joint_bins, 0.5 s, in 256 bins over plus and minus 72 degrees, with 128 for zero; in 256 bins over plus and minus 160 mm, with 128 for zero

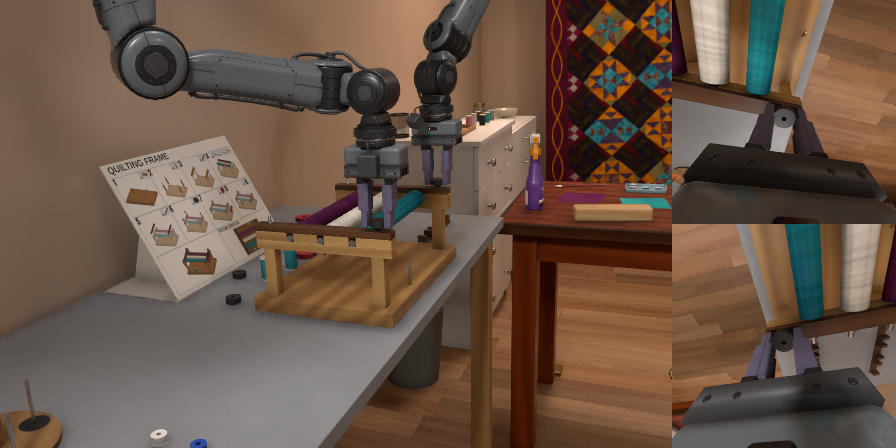R joints -15 80 -54 110 -24 -28 156, 138 -433 981, 0 0 -100, 87 49 0, 27. L joints 5 -7 -99 79 -50 -83 -88, -37 -142 982, 1 0 -100, -84 -55 -1, 29. Torso joints 746. Base. Camera -883 490 1262, 81 -53 -26, -56 -83 -6

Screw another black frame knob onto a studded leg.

128 128 128 128 128 128 131 107 128 128 128 128 128 128 128 119 128 128 128 128
